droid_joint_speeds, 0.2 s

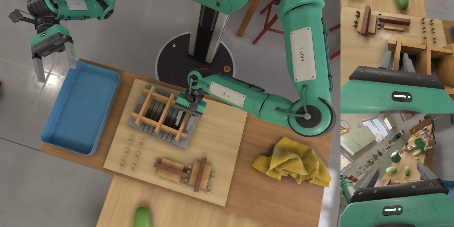R joints 20 25 8 124 -113 62 3, 605 -248 405, 76 65 -7, 58 -72 -38, 110. L joints 86 31 -126 124 18 -79 -60, 527 133 98, 72 4 -70, 5 -100 0, 34. Torso joints 727. Camera 700 180 1051, -19 -11 -97, -45 90 -2

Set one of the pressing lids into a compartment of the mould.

[0.00, 0.00, 0.00, 0.00, -0.01, 0.00, 0.00, 0.00, 0.22, 0.18, 0.05, 0.22, 0.16, -0.01, -0.12, 0.69, 0.000]
